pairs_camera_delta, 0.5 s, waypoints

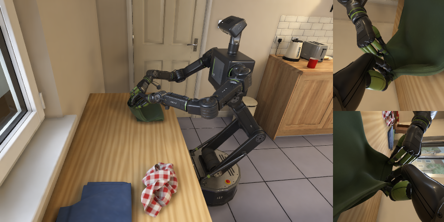R -221 -85 1435, -75 66 12, 18 36 -91, 0, tips 21 46 122, 23 63 127, 3 56 124, -13 52 121, -27 54 109. L -194 -26 1334, -78 57 27, 20 63 -75, 0, tips 21 -48 120, 25 -62 127, 4 -55 124, -13 -51 122, -27 -52 110. Base. Camera 1574, 5 -86 -51

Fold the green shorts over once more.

R: position x=-26 y=+41 z=+26 rotation rx=+1.6 ry=+6.2 rz=-11.3 thumb thumb_x=+0 thumb_y=+32 thumb_z=-19 index index_x=-4 index_y=-27 index_z=-11 middle middle_x=+1 middle_y=-9 middle_z=-5 ring ring_x=+0 ring_y=+0 ring_z=+0 little little_x=+0 little_y=+0 little_z=+0 | L: position x=-24 y=+43 z=+22 rotation rx=+2.8 ry=+7.8 rz=-10.5 thumb thumb_x=-1 thumb_y=-27 thumb_z=-17 index index_x=-5 index_y=+28 index_z=-13 middle middle_x=+0 middle_y=+10 middle_z=-4 ring ring_x=+0 ring_y=+0 ring_z=+0 little little_x=+0 little_y=+0 little_z=+0 | base forward=+0 left=+0 turn_left=+0.0
